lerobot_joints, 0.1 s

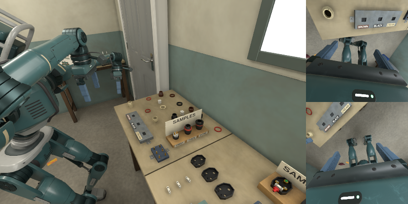R joints 121 18 -86 99 -58 98 -96, 352 -12 331, 0 0 -100, 0 -100 0, 110. L joints 70 74 -59 114 -73 91 -129, 386 281 178, -3 -36 -93, 19 -92 35, 110. Torso joints 334. Base. Camera 612 -566 598, -2 85 -53, 100 -3 -8
{"right_j1.pos": 121.4, "right_j2.pos": 17.7, "right_j3.pos": -86.1, "right_j4.pos": 98.8, "right_j5.pos": -58.1, "right_j6.pos": 97.9, "right_j7.pos": -95.6, "right_grip.pos": 100, "left_j1.pos": 70.2, "left_j2.pos": 73.9, "left_j3.pos": -58.9, "left_j4.pos": 113.7, "left_j5.pos": -72.6, "left_j6.pos": 90.6, "left_j7.pos": -128.7, "left_grip.pos": 100, "t1.pos": 333.7, "forward.pos": 0.0, "left.pos": 0.0, "turn_left.pos": 0.0}

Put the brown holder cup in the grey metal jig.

{"right_j1.pos": 121.4, "right_j2.pos": 17.8, "right_j3.pos": -86.1, "right_j4.pos": 98.8, "right_j5.pos": -58.1, "right_j6.pos": 97.9, "right_j7.pos": -95.6, "right_grip.pos": 100, "left_j1.pos": 79.2, "left_j2.pos": 68.4, "left_j3.pos": -70.5, "left_j4.pos": 112.8, "left_j5.pos": -75.0, "left_j6.pos": 89.3, "left_j7.pos": -127.6, "left_grip.pos": 100, "t1.pos": 334.1, "forward.pos": 0.0, "left.pos": 0.0, "turn_left.pos": 0.0}
